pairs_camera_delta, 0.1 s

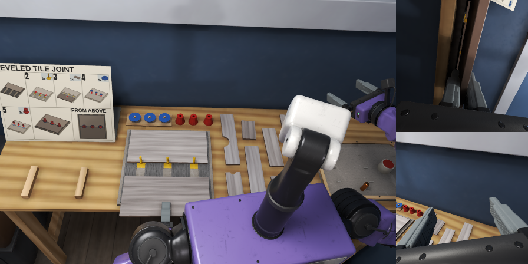R 447 -123 973, -35 -53 77, 90 -41 13, 94. L -109 256 1097, -3 -78 63, 6 -63 -77, 13. Base. Camera 1048, 6 -62 -78

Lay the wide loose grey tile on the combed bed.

R: position x=+0 y=+0 z=+0 | L: position x=+1 y=+6 z=+5 rotation rx=+1.5 ry=+0.0 rz=+0.2 grip=-13
